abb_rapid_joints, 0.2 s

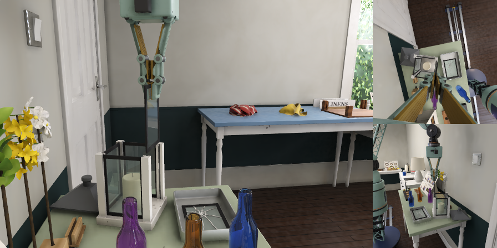R joints 43 27 108 0 45 -113, 543 -480 335, 0 0 -100, -94 34 0, 3. Torso joints 150. Camera 565 215 399, -15 -97 -21, -99 15 0
MoveAbsJ [43.0,27.3,107.9,-0.1,44.6,-113.3], vmax, fine, tool0;
g_MoveTo 2.7;
Set_torso [150.0];

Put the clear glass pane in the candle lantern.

MoveAbsJ [43.3,27.7,107.9,0.4,44.5,-113.5], vmax, fine, tool0;
g_MoveTo 0.1;
